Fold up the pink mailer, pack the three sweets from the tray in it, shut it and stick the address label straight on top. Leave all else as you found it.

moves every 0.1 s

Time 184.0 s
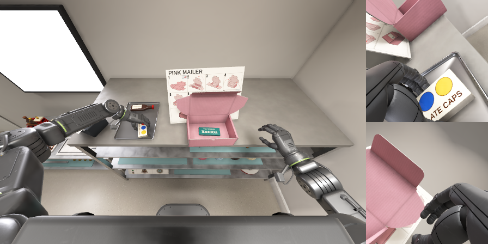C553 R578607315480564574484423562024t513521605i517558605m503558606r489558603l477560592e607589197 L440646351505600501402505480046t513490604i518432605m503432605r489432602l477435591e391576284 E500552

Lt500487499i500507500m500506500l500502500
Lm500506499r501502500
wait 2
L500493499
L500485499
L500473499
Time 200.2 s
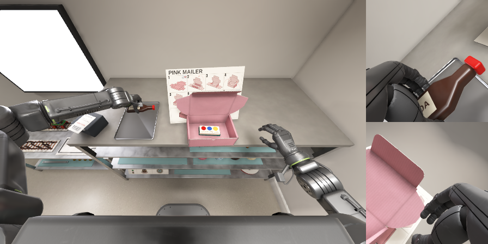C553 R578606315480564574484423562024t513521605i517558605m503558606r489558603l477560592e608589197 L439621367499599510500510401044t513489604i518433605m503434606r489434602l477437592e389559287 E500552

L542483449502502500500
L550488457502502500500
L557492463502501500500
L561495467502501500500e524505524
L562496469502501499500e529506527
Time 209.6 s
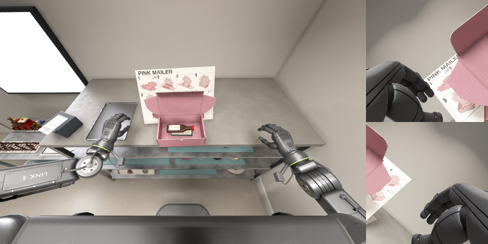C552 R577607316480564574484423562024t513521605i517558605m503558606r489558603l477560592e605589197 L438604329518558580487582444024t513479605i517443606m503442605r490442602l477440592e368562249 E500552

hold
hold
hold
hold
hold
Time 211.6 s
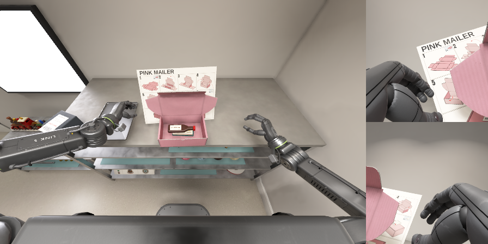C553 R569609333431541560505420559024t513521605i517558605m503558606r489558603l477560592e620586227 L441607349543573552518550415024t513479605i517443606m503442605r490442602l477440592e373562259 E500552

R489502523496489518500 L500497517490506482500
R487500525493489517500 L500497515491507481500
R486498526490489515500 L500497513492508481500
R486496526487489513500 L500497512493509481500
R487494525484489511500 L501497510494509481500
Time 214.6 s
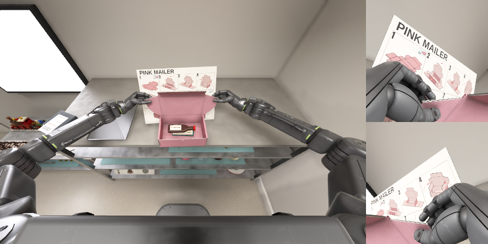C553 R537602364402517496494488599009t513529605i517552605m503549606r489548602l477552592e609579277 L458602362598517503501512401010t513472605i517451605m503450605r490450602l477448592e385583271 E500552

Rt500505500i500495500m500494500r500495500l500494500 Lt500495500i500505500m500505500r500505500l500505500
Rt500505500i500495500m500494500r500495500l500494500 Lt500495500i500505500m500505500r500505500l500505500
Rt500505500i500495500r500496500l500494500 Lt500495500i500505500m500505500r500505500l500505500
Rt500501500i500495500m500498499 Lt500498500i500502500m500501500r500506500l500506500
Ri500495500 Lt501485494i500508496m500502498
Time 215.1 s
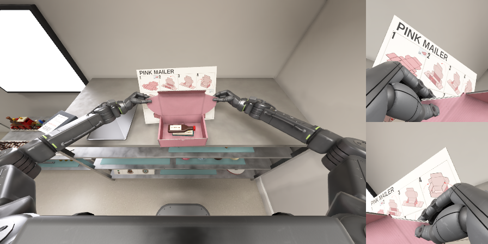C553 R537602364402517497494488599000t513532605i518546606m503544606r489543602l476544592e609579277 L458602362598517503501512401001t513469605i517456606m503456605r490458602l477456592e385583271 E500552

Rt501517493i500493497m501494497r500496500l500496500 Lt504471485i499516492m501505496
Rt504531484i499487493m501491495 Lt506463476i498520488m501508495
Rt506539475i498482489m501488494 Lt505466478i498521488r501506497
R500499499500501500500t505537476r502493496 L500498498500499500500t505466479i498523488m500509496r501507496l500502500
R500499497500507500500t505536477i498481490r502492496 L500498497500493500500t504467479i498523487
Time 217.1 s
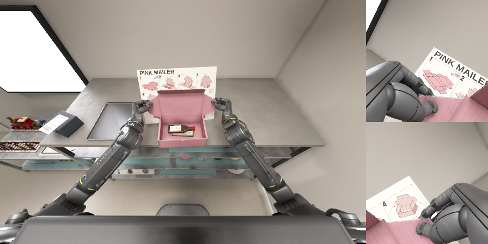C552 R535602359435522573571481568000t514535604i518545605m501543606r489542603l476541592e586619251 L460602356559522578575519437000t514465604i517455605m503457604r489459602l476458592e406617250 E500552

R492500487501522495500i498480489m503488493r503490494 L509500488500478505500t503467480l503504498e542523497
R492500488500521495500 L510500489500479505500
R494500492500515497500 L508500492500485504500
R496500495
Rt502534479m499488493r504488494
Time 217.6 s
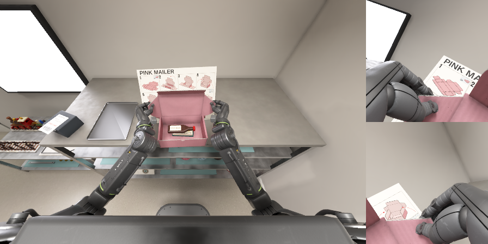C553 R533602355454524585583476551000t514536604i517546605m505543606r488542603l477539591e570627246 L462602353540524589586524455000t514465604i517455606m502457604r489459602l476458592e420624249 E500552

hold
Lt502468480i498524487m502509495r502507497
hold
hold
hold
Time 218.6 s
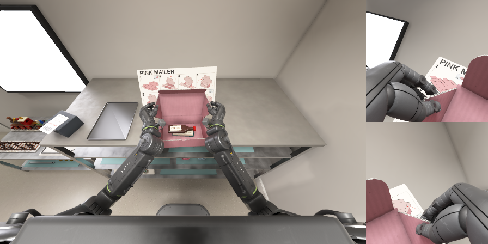C552 R528601353458527587581467549000t514535604i517547606m503542606r490535600l478540591e567627246 L467602350534527590585532458000t518467605i524454606m504460603r490463600l479460591e424626250 E500552

R484505488502501494500t496514494i501490496m501496498r502496498 L519503490502499507500t493486494i492513495m500499501r499498501l498498501
R489508485t495514494r500501500 L515506486502500505500t492486494m499497501
R494511481t494513494i499490496r498504501 L511510481t495489496i500514495m500501500
R497514479t494512495r499502501 L508513479t496491497i501514495m500503499
R498516479500499500500t495511496r500502501 L506516479t497492497l500501500e493500482
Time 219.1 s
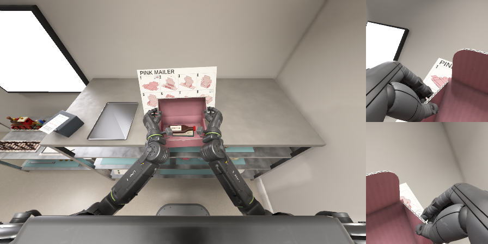C552 R526605346461527588580462547000t514535604i517549606m503544606r490537601l477540591e564629240 L471605344531526591584538461002t513466604i517449607m503455605r490461601l477459592e427627245 E500552

R499518480 L505518481
R499520481500499500500i501489497 L505520482
R499522483501499501500e506499478 L505521483500502500500
R499523485502498501500m500495498l500501500 L505523485501502500500t499491497
R499523487503498501500t497511496i499489496 L504524487502502499500
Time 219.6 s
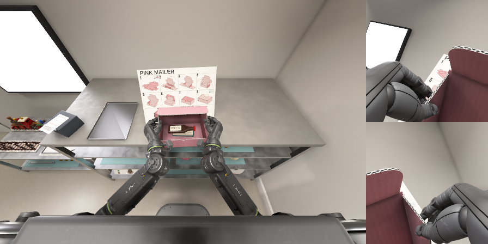C552 R526611339461525589580462546000t513534605i519550607m503544606r490538601l477540591e566628230 L471611337531525592584538461003t512467604i517449607m503454606r490461601l477460592e424627238 E500552

R498524489503497501500 L504524489503503499500
R498523492503496502500 L503524491503504499500
R499523493502495502500 L502524493502505499500
R500521494502495501500 L501522494502505499500
R501519495501496501500 L500520495501505499500
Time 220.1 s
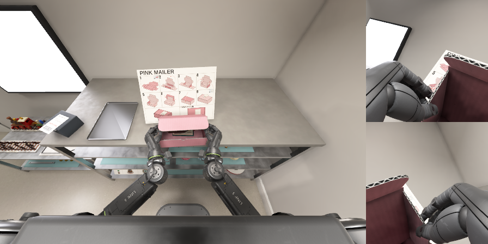C552 R526620334457520588579462547001t512533605i518550606m503544607r490538601l477541591e569627224 L471619332535520592583538460003t512467605i517449607m503455605r490461601l477460592e421626232 E500552

R500513497501497500500 L500515497
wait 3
Lt500490497m500502499
hold
Rt500507498i500494498m501498499
Rt500499500i500499500m500499500
Ri500501500m500501500r500501500l500501500
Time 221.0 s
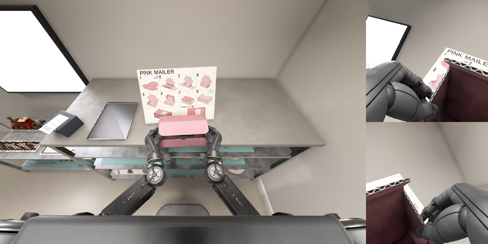C552 R526623333456519588579461548004t512531606i518550606m503545607r490538601l477541591e570627223 L470623331537519591583538459003t513468605i517450607m503455605r490461601l477460592e419625231 E500552

Rt500499500i500502500m500502500r500502500l500502500
Rt500499500i500502500m500503500r500503500l500503500
Rt500497500i500503500m500503500r500504500l500504500
Rt500493499i500508499m500510499r500509500l499510500
Ri499508499r500513501l499512501
Ri500506499m500506499
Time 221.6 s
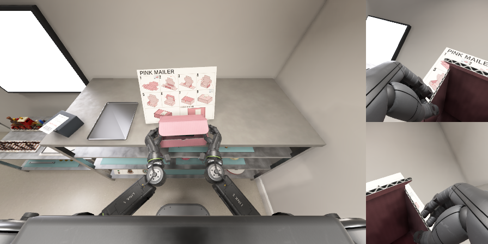C552 R526623333455519587578461549018t512526605i518558605m503554606r490548601l477551591e570627223 L471623331537519591583538459002t513468605i517450607m503456605r490461601l477460592e420625231 E500552

Rt501498500i500499500r499507501l500506500
R500500495t501499500r499504500l501503500
R500500486i500496500
R500499475500499499500t500494500i500502500m501505499r500507500l500506500
R502498466499498496500t500489500i500509500m501511499r500510500l500511500
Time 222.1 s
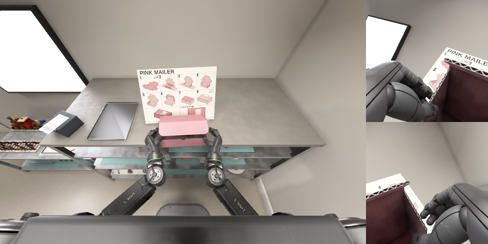C552 R526623328455520587578461549024t513521605i518558605m503558605r489558602l477560592e571626220 L471623331537519591583538459002t513468605i517450607m503456605r490461601l477460592e420625231 E500552

R505497459498495492500t500486500i500512500m500514500r500511500l500511500
R508497452497492487500t500490500m500510500r500510500
R509496448497490483500i500505500l500505500e545468466
R510496445496490481500e548461468
R509495444496489481500
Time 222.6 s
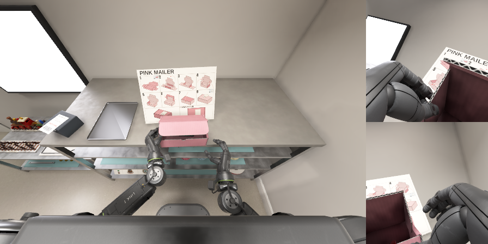C552 R529622307451534580562449560048t512509605i518569605m503570605r489570602l477572592e585615206 L471623331537519591583538458002t513468605i517451607m503456605r490461601l477460592e419625231 E500552

R509495445497489481500
R503492452499489481500
R493487465502489481500
R480481485506489482500
R467475505511490484500
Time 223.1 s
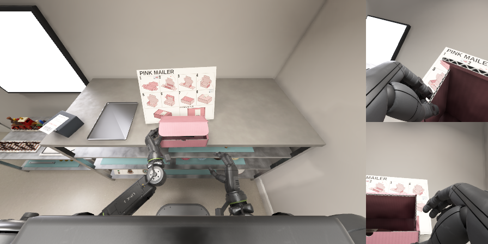C552 R528619292450546573539436567048t512509605i518570605m503570605r489570602l477572592e599601199 L471623331537519591582538458002t513468605i517451607m503456605r490461601l477460592e419625231 E500552

R459471520514490486500 L500501500500501500500t500491497i499515494m500502499
R454469528516490487500
R452468531517489488500
R451467532517489488500 Lt500489496
R451467532517489488500
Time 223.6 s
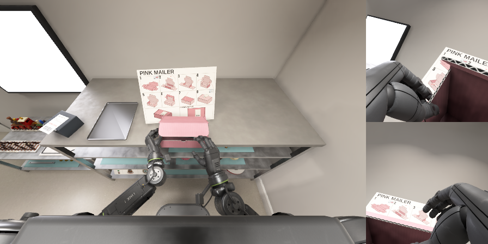C552 R508605304448539576513416553048t512509605i518570605m503570605r489570602l477572592e586616209 L471623331537519591582538458000t513468605i516453606m503457604r490461601l477460592e419625231 E500552

R451466532517490488500e471531561
R455468532514490487500e482522573
R463472532510492486500e495511583
R477480529503495484500e507498581
R492490524495498483500
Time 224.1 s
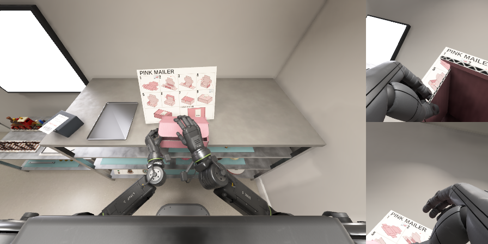C552 R493594316447539576491409540048t512509605i518570605m503570605r489570602l477572592e580624237 L471623331537519591582538458000t513468605i516453606m503458604r490461601l477460592e420625231 E500552

R505498518489501483500
R513504513485503483500 Lt498490497m501500500
R517506511484505484500
R519508510484505484500
R518509509485505485500
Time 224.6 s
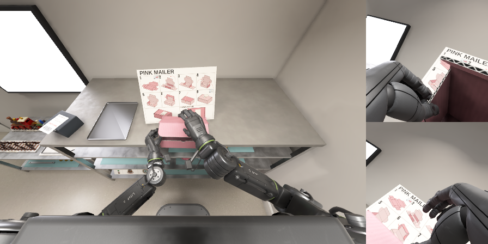C552 R499596322463564567474424559048t512509605i518570605m503570605r489570602l477572592e587617256 L471623331537519591582538458000t513468605i516453606m504457604r490461601l477460592e419625231 E500552

R515512508487504488500
R510515507490504491500
R505518506493503494500
R501519506494503496500
R499520505494503497500
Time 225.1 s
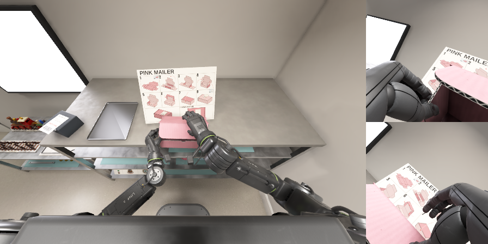C552 R502604325474576559469435570047t513510605i518570605m503570605r489570602l477572592e588615261 L471623331538519591582538458000t513468605i516453606m504457604r490461601l477460592e419625231 E500552

R498517504494503498500
hold
R499505501t500497500
hold
Rt500496500
hold
Lt500492497i501510497
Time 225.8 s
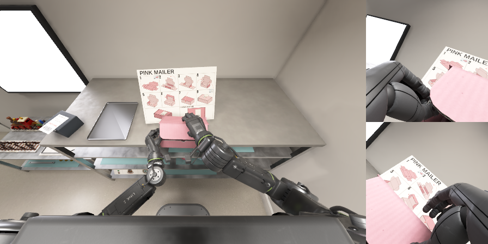C552 R502607326476579556470439573048t512509604i518570605m503570605r489570602l477572592e586616261 L471623331538519591582538458001t512468605i516453606m504457604r490461601l477460592e420625231 E500552

Rt500497500 Lt500497499i501503499
Lt500501500i500499500m500499500l500499500
Lt500501500m500498500r500498500l500498500
Lt500502500i499498500m500497500r500497500l500497500
Lt500502500i499498500m500497500r500496500l500497500
Lt500505499i499495499m500494500r500492500l500494500
Lt500506500i501493499m500492501r500491500l500488500
Rt500498500 Li502495499m500493501r500492501l500490500
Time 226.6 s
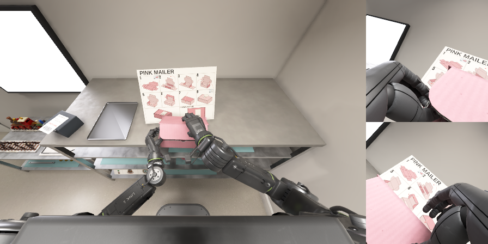C552 R502607326476579556470439573049t513508604i518570605m503570605r489570602l477572592e586616261 L471623331538519591582538458013t512474605i515447605m504450604r490453601l477452592e419625231 E500552

Li502498500r500492501l500494500
Lt500501500l500496500
Lm499499500l500497500
Rt500499500 L500500498
L499499493
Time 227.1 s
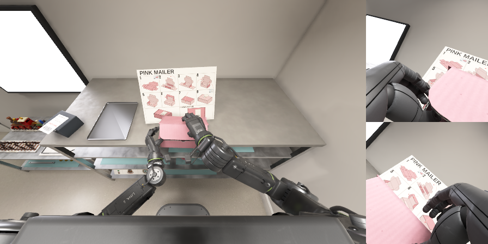C552 R502607326476579556470439573049t513508604i518570605m503570605r489570602l477572592e586616261 L471623331538519591582538458019t512476605i517445605m503446605r490445602l477444592e419625231 E500552

L499498486
Rt499500500 L498498482
L497498482498502500500
L495500488493505501500e481491494
L493501496489509501500
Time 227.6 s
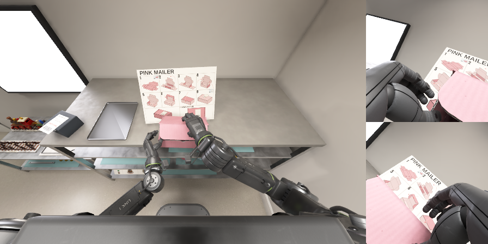C552 R502607326476579556470439573049t513508604i518570605m503570605r489570602l477572592e586616261 L470623326539520590582538456019t512476605i517445605m503446605r490445602l477443592e416624227 E500552

Rt499500500 L493502501486512501500
Rt499501500 L492502503484513500500
L493502504484514500500
L493501504484514500500
L493502504484514500500
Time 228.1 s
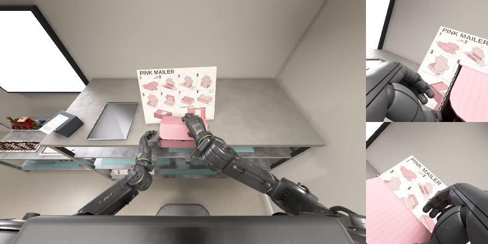C552 R502607326476579556470439573049t513508604i518570605m503570605r489570602l477572592e586616261 L467625326555540574571525434019t512476605i517445605m503446605r490445602l477443592e403617230 E500552

L493502504484513501500
Rt499502500 L495504504489509501500
L499505505
L501507505498502500500
L502508505
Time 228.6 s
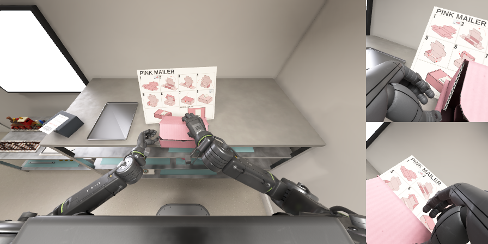C552 R502607326476579556470439573049t512508604i518570605m503570605r489570602l477572592e586616261 L466627328562550560562516423019t512476605i517445605m503446605r490445602l477443592e396611236 E500552

L501506503
Rt499502501
Lt499499500
Lt498499499
Rt500502500
Lt497499499
R498503501500503499500t500501499i500501500m500501500r500501500l500501500
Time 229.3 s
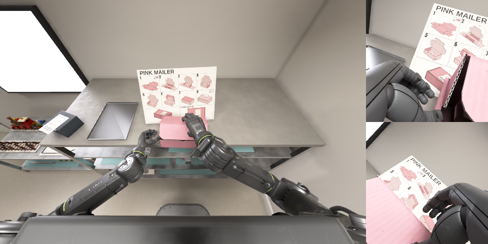C552 R502607326476579556470439573048t513509605i518570605m503570605r489570602l477572592e586616261 L466628329563550560562515423019t514476604i517445605m503446605r490445602l477443592e396612236 E500552

R495506502498509499500t500500499e480509503 Lt496499500
R493510504496514498500e466516500
R491512505495517499500e455521493 Lt496499500
R490512506496517499500e451522486
R491512508498516500500e452520481 Lt495499500
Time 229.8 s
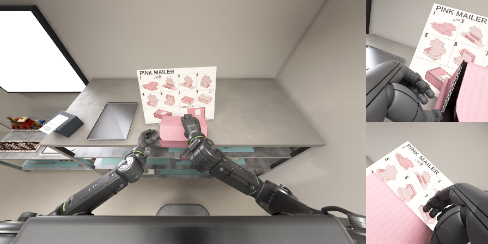C552 R500611327488583555482444581051t511507604i518570605m503571605r489571602l477573592e573622260 L466628329563550560562515423018t514475604i517445605m503446605r490445602l477443592e396612236 E500552

R493512510501513500500t502504501i500499500m500499500r500498500l500498500e462516480 L500501500t495500500
R496512512504508500500t502509500i500496500m500498500e477511481
R499513510506504501500t503515500i500493500m500497500e490507481
R500515504507501501500t504518498i500493499m500496499e498506478 Lt494501500
R500517499507500501500t503498500i500502500m500499500e502505477
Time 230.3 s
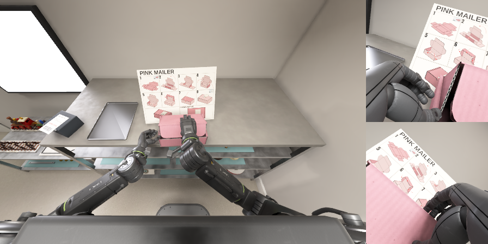C552 R499616331494580559492440580038t510516604i518566605m503568605r489569602l477571592e563627252 L466628329563550560562515423016t514474604i517445605m503445605r490445602l477443592e396612236 E500552

R500518496506500500500t503493501m500501501 Lt494503500
R500518495505500500500t504492501i500503500m500502501
R499517495505500501500t504495501m500501500 Lt493504500
R499514496
Rt504499500 Lt493504500
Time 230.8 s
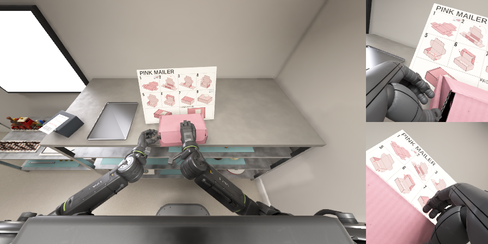C552 R499622329493576565492435575050t511507605i518569605m503569605r489569602l477571592e565628245 L466628329563550560562515423016t514474604i517445605m503445605r490445602l477443592e396612236 E500552

Rt505501500i500499500 Lt493505500
Rt505502500
Rt504503500
Rt504504500 Lt492505500
R499501500500499500500t504502500i500503500m500502500r500502500l500503500 Lt492506500
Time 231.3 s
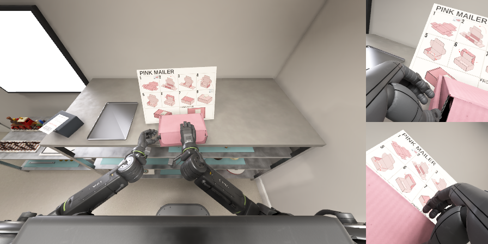C552 R499623329493575565492434575049t513507604i518568605m503569605r489569602l477571592e565628244 L466628329563550560562515423017t513475604i517445605m503446605r490445602l477443592e396612236 E500552

R498499502497495499500
R496496503493490499500m500502500r500502500
R495493504491487498500
R494490503491486499500 Lt492506500
R494487502494488499500t502503501
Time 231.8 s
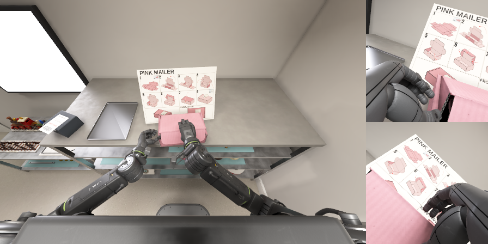C552 R497621330486582556480442579053t514505604i518571605m503571605r489571602l477574592e569626250 L466628329563550560562515423018t513475604i517445605m503445605r490445602l477443592e396612236 E500552

R494484502497490500500 Lt491506500
R495482501499492500500t501505501
R494482501500493500500t500505500i500499500l500499500
R491482500500492500500t499504500i500498500m500499500
R488483499501490501500t499508500i500495500m500498500
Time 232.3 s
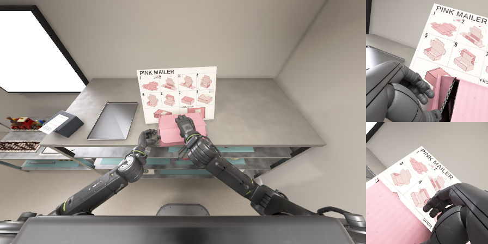C552 R494614330480583552470444577052t514506605i518570605m503571605r489571602l477573592e571624257 L466628329563550560562515423018t513476604i517445605m503445605r490445602l477443592e396612236 E500552

R485484497501488501500t500514499i499492500m500496500e506491519 Lt491506501
R483485496502487501500t500516499m500496500
R481490496501490501500t499498499i500504500m500501500
R480495497501493501500t499492500m500503500 Lt491507500
R480498496t499490500
